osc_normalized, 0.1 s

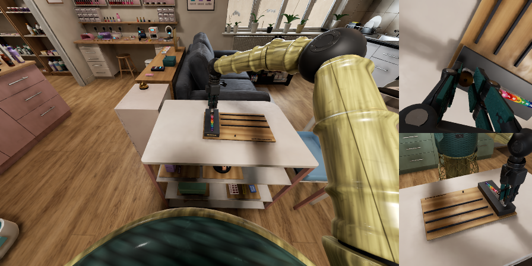R 874 130 97, -1 0 -100, -92 -39 1, 23. Camera 129 21 577, 69 18 -70, 26 -97 0

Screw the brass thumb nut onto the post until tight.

[0.000, 0.000, 0.000, -0.002, -0.009, -0.252, 0.67]
